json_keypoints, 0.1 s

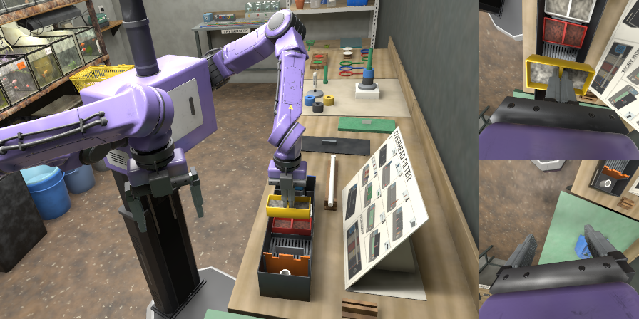R 400 -311 379, 0 0 -100, 64 76 0, 94. L 458 30 181, 0 0 -100, 92 38 0, 5. Base. Camera 813 -616 791, -52 67 -53, 82 56 -10
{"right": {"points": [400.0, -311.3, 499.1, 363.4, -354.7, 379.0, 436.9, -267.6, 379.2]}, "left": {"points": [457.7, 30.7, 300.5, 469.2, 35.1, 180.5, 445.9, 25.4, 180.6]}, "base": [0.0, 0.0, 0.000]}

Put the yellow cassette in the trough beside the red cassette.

{"right": {"points": [399.9, -311.0, 499.2, 363.3, -354.5, 379.1, 436.8, -267.3, 379.3]}, "left": {"points": [457.6, 31.6, 295.4, 466.8, 34.9, 175.4, 448.1, 27.2, 175.4]}, "base": [-0.1, 0.0, 0.001]}
